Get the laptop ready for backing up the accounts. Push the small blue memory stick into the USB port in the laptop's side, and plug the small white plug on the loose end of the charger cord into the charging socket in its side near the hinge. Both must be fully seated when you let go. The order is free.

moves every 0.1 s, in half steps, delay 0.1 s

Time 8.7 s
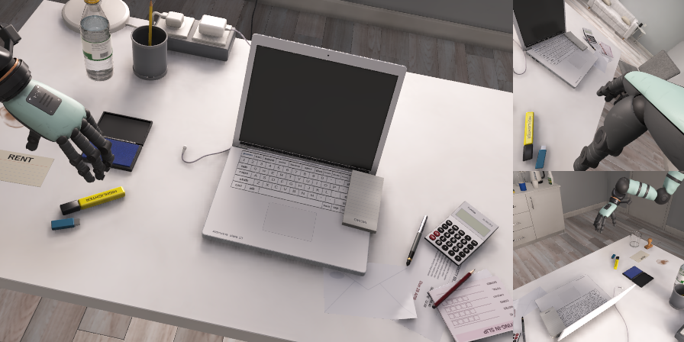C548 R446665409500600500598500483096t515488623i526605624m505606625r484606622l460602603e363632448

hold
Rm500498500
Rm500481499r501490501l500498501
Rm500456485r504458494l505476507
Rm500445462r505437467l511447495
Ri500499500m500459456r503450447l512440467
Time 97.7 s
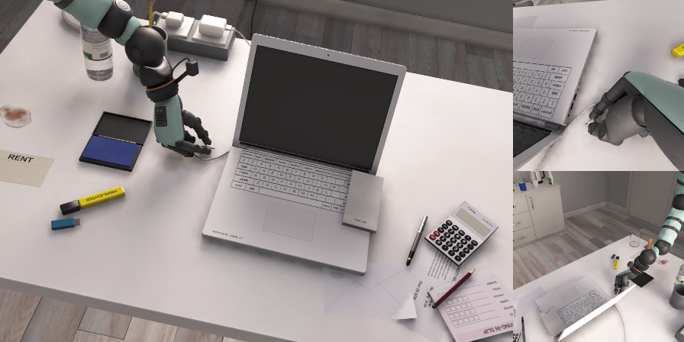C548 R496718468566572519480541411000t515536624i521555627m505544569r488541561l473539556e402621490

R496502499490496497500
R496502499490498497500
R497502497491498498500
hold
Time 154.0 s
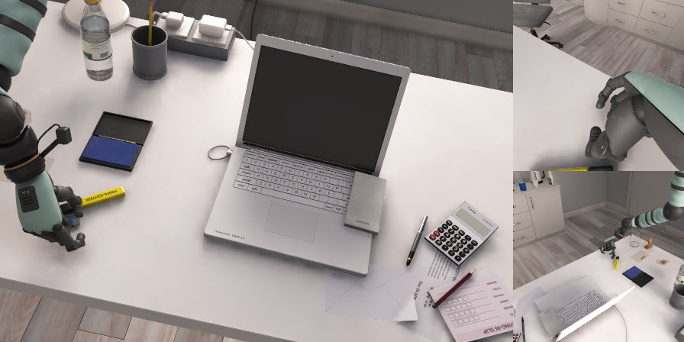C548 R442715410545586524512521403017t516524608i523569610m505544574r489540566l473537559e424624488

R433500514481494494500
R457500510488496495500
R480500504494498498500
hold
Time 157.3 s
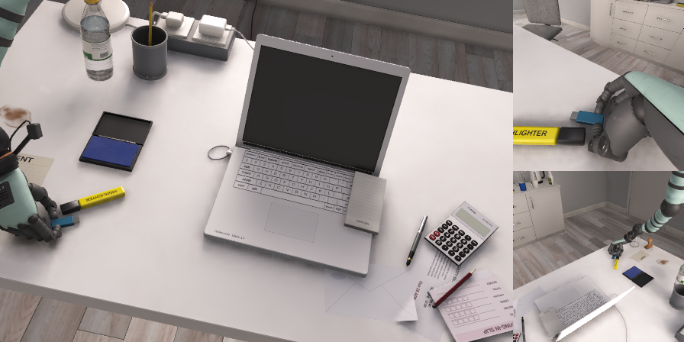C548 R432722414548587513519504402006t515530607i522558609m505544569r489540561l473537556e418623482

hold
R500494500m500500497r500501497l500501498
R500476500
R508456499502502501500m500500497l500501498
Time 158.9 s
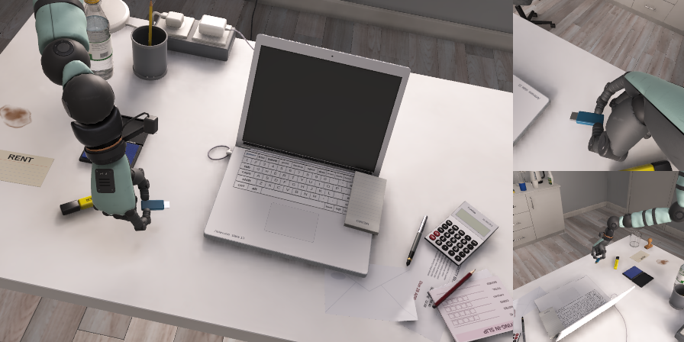C548 R475705417535587536495540408005t515531608i522558610m505545563r488543556l472540551e424624495

R556496551495512512500
R548500557494512510500
R539506562491512508500t502511496i499489494m500500499l500501500
R533508563488512505500t502506498i499493496
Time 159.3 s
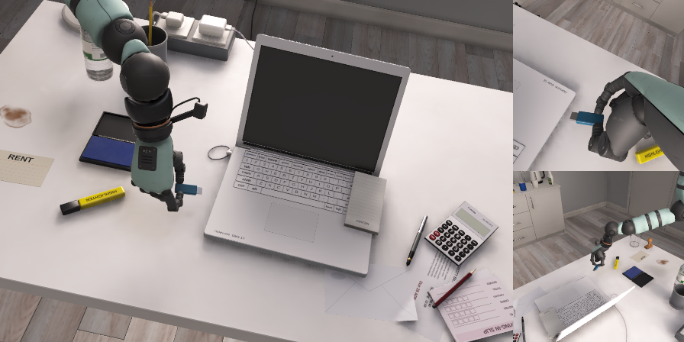C548 R488704427530590531483537409005t515531608i522558610m505545563r488543556l472540551e421624496

R525510566485512505500
R519512564483512501500
R512518566483512496500
R501522567480512493500
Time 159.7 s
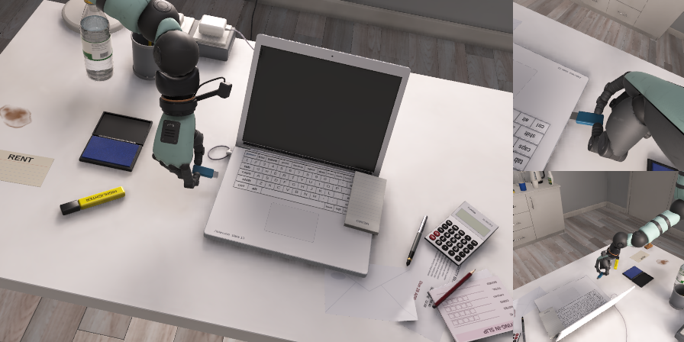C548 R494706441530594518474526407006t515530608i522558610m505545562r488543556l472541551e418624494

R495524561479510487500
R487526555479508485500
R483530551480508483500
R491532550480508480500
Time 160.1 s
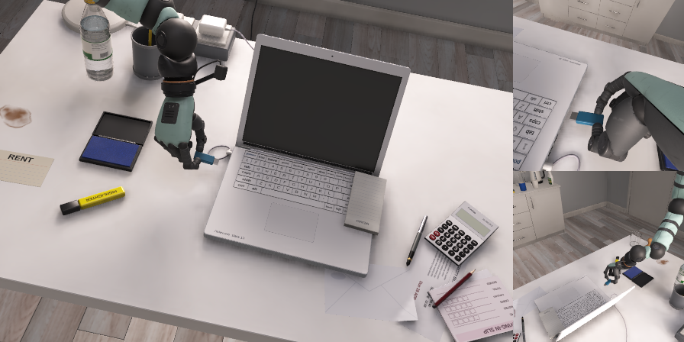C548 R493711453538592500468514406006t515530608i522558610m505545562r488543556l472541551e415623490

R502530538485506484500
R517528520491504492500
R526526504497502497500
R528522498
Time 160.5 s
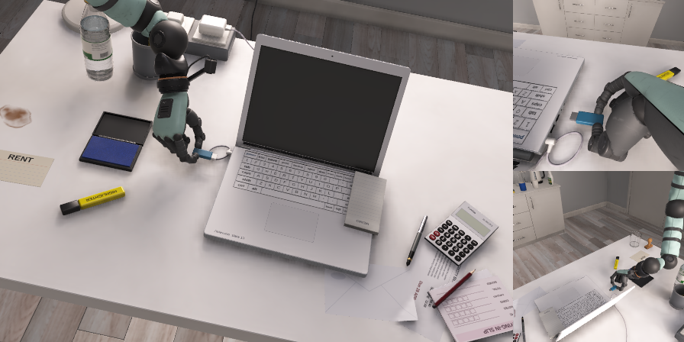C548 R493718460548587487464506407006t515530608i522558610m505545562r488543556l472541551e422624490

R518516494t502507498
R510506498500500500500t502506498
hold
hold
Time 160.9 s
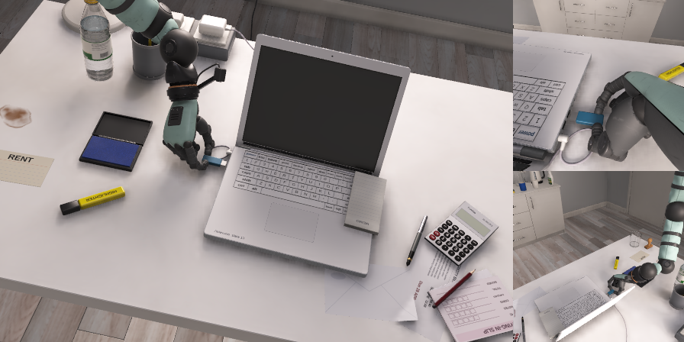C548 R498721460548586487464506407006t516530608i522558610m505545562r488543556l472541551e428624492

R501500498498502499500
R503500497496502499500
R504500498
R503500500
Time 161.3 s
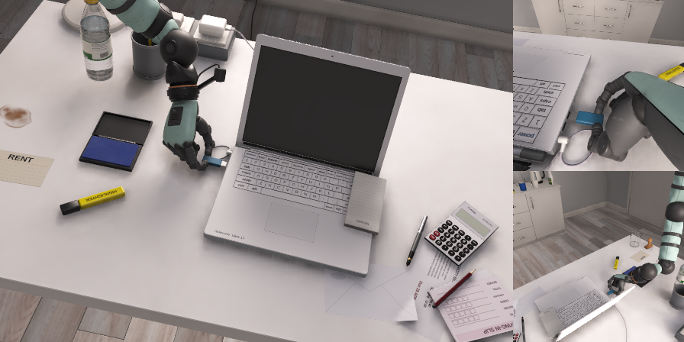C548 R498721460549586485464505407006t516530608i522558610m505545562r488543556l472541551e429624493

R501500498
R503500500
hold
hold
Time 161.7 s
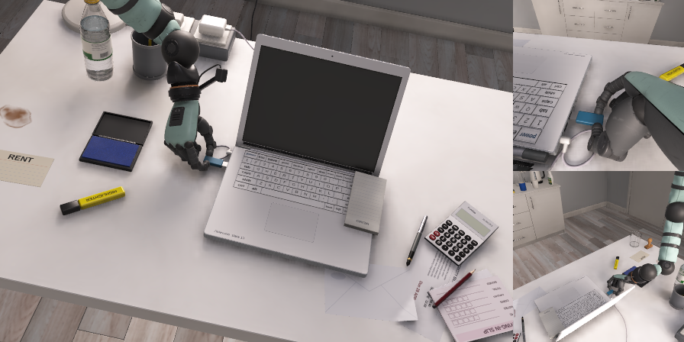C548 R498721459549586485463504407006t516530608i522558610m505545562r488543556l472541551e430624493

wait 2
R503498500
hold
R501500498
R501500498
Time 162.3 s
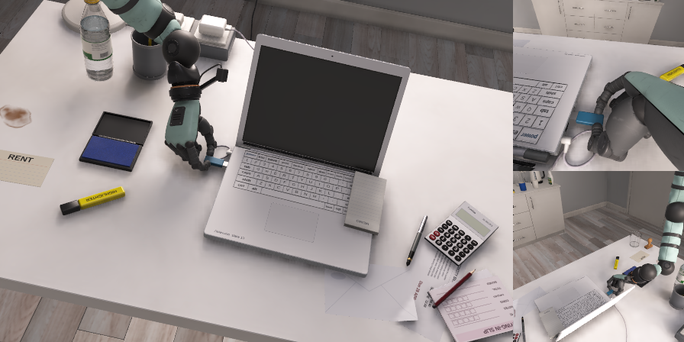C548 R499721459549586485463504407006t516530608i522558610m505545562r488543556l472541551e430624493

R503500500
hold
R504500501
R506500500t501508498i499492496
Rt502509497i499490495
Rt502510497i499489494
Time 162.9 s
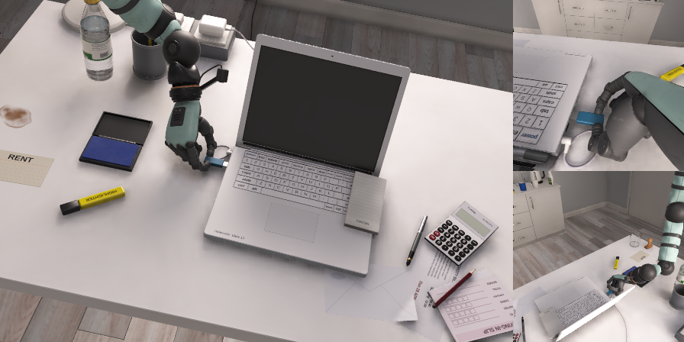C548 R499721459549586485463504407006t515530608i522558610m505545562r488543556l472541551e430624493

Rt503512496i499488493
Rt503513495i499487492
Rt503514494
hold
R503500500
R499500502t503510496i499490494
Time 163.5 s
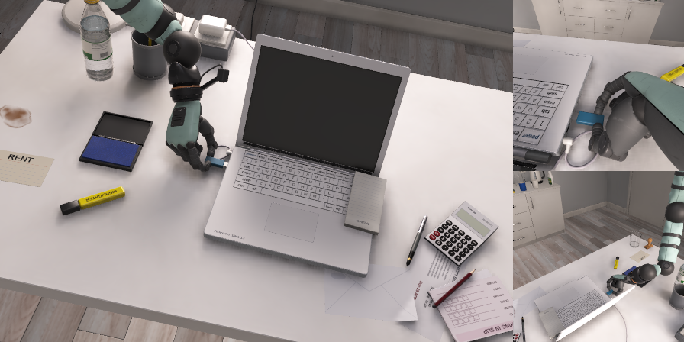C548 R499721459549586485463504407005t515531608i522558610m505545562r488543556l472541551e431624493

R496500502t503506498i500493496
R497502500
hold
hold
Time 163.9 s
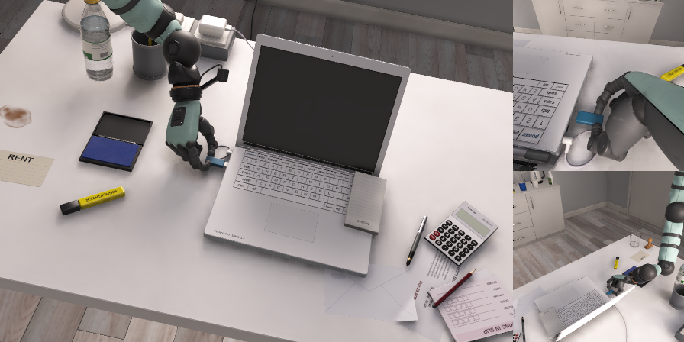C548 R499721459549586485463504407006t516530608i522558610m505545562r488543556l472541551e430624493

R500500500
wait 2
R501500498
R503500500
hold
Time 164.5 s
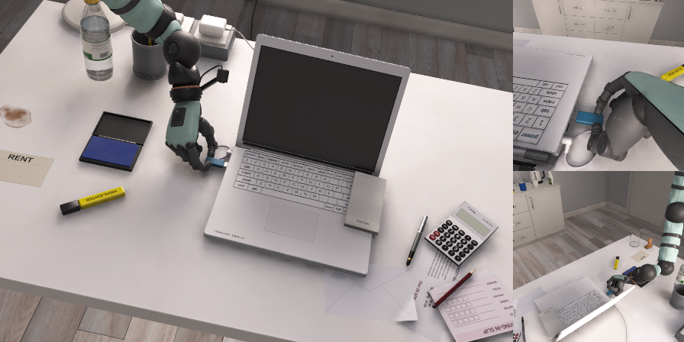C548 R499721459549586485463504407006t516530608i522558610m505545562r488543556l472541551e430624493

hold
R504500498
hold
Rt501507498i499492496
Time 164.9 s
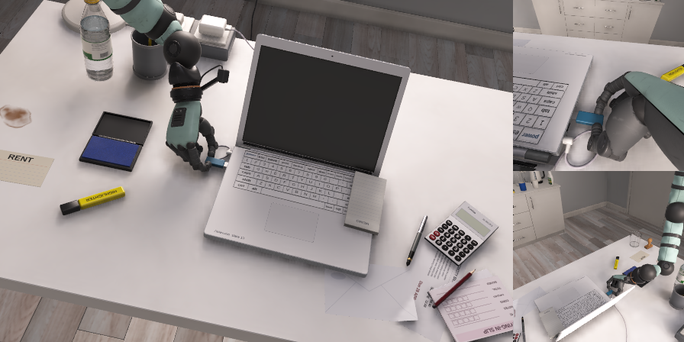C548 R499721459549586485463504407006t516530608i522558610m505545562r488543556l472541551e431624493

Rt501509497i499491495
Rt502510496i499490494
Rt502512495i499488493m500500501
R504498501t503513494i499487492
R507498501t502509497i499491495
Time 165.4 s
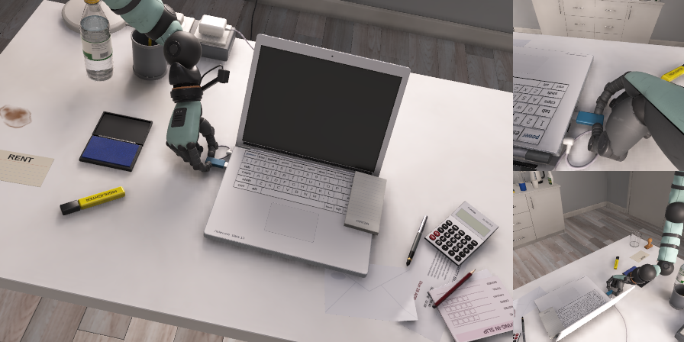C548 R499721459549586485463504407006t515530608i522558610m505545562r488543556l472541551e431624493

R510498501t503510496i499489494
R511498499t503512496i499488493
R511498499t503513495i499487492
R514500499t503514494
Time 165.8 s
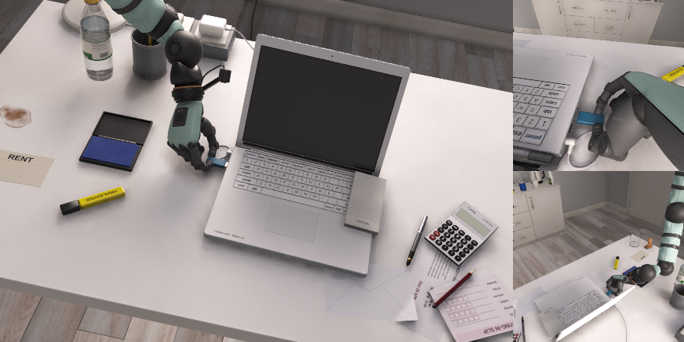C548 R500721459549586485463504407006t515530608i522558610m505545563r488543556l472541551e432624494

R514500499
R516498500i499486492
hold
hold
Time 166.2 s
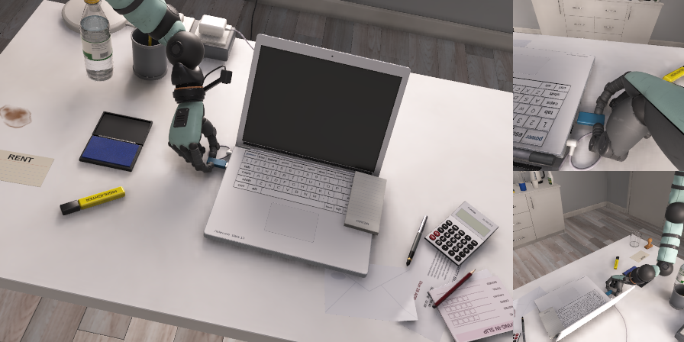C548 R501721459548586485463504407005t514531608i522558610m505545563r488543556l472541551e432624494

hold
R514498502
hold
hold
R513500503
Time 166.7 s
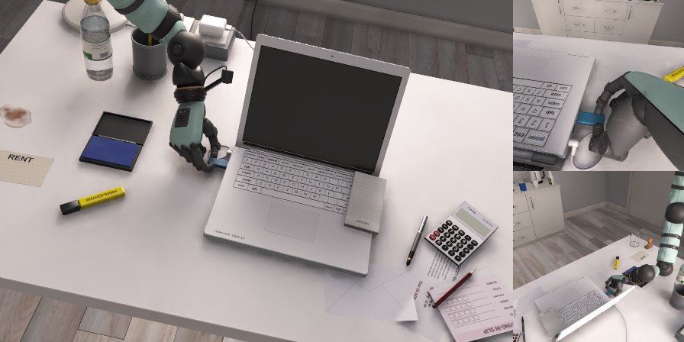C548 R501721458548586484463504407005t514531608i522558610m505545563r488543556l472541551e433624494

R516498503
hold
hold
R516498503
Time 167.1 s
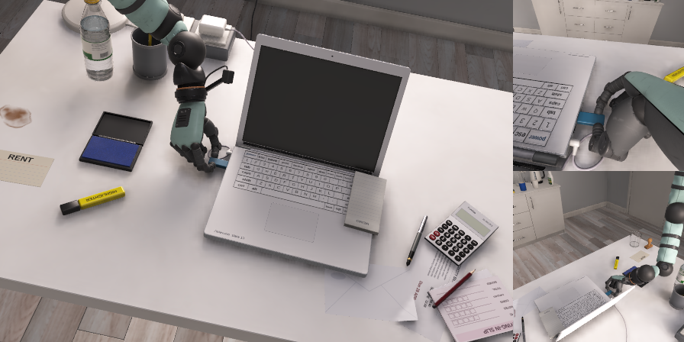C548 R501721459548586484463504407005t514531608i522558610m505545563r488543556l472541551e433624494

hold
R517498501
Rt505514494i499486491
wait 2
R509498502t502507498i499492496
R502500501t499500500i500499500
R502500501t500499500i500501500
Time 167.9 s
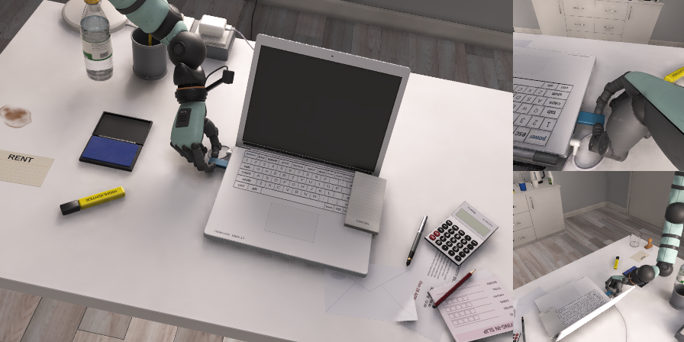C548 R501721459549586484463504407005t514531608i522558610m505545563r488543556l472541551e433624494

Rt500499500
Rt500499500i500501500
R500498500t500499500
R496486502t501495500i501505500
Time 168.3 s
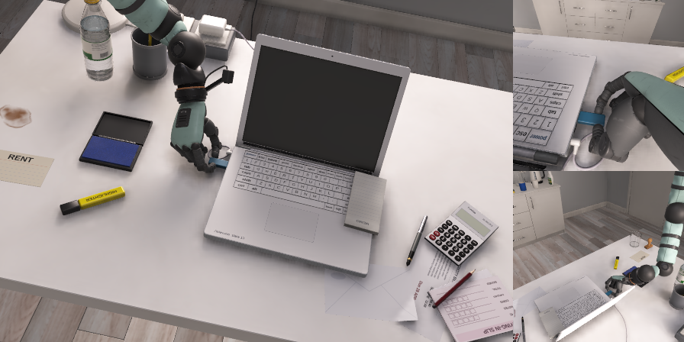C548 R502721459549586485463504407008t514529608i522560610m505545563r488543556l472541551e433624494

R492470501t501492500i501511499m500499505r500498505l500498504
R478460495t501490500i501513499m500500506r500497506l500499504
R465454486t501492501i501510500m500500506r500497507l500499504
R446452474t501496500m500500506r500499505l500499504
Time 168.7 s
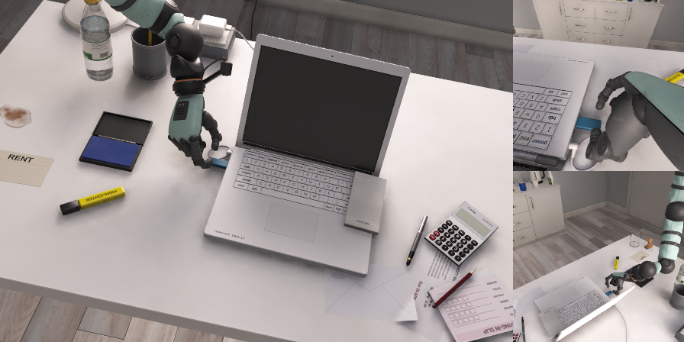C548 R500715459549586485463504407020t515521608i523570610m505544567r488541560l473539554e426624492

R435450468t501500500m500499505r500500504l500499504
R432450466t500501500l500499503
R439454469l500499502
R451466477m500500501
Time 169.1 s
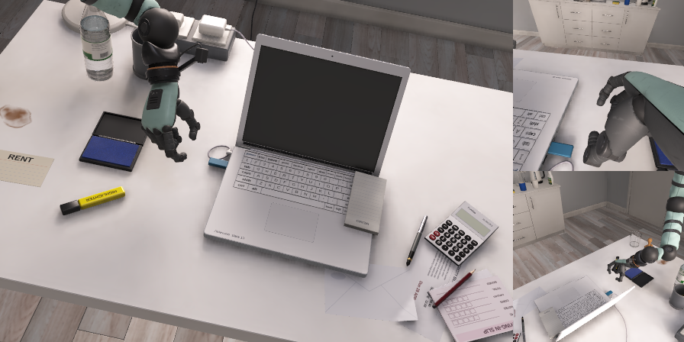C548 R487704452549586485464504407026t516518608i523575610m505543573r489540565l473538558e409622485

R466476484
R484488491
hold
hold
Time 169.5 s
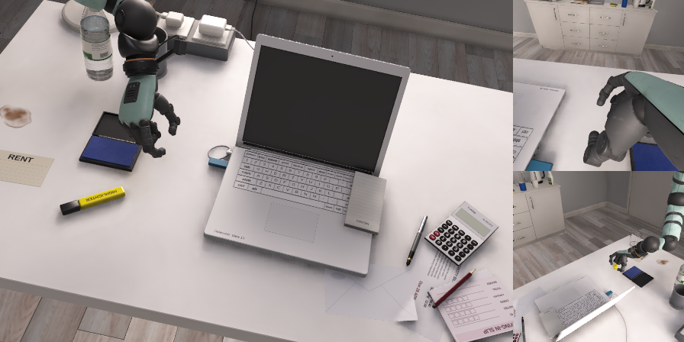C548 R478698448549586485463504407026t515518608i523575610m505543574r489540566l473537559e400620482

hold
hold
hold
hold
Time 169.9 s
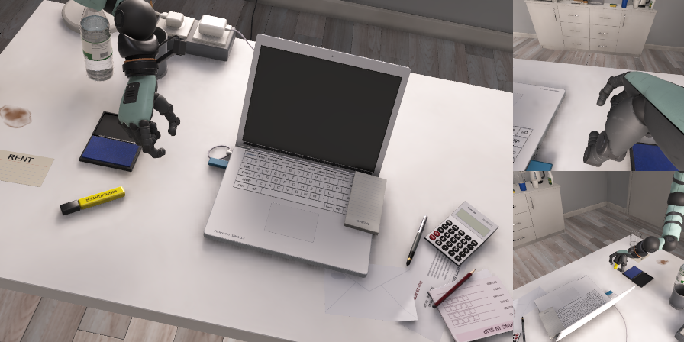C548 R479698448549586485463504407026t515518608i523575610m505543574r489540566l473537559e400620482

hold
hold
hold
hold
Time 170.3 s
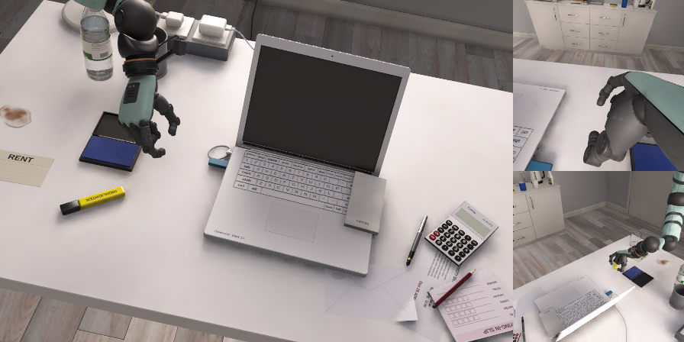C548 R479698449549586485463504407026t515518608i523575610m505543574r489540566l473537559e400620482

done
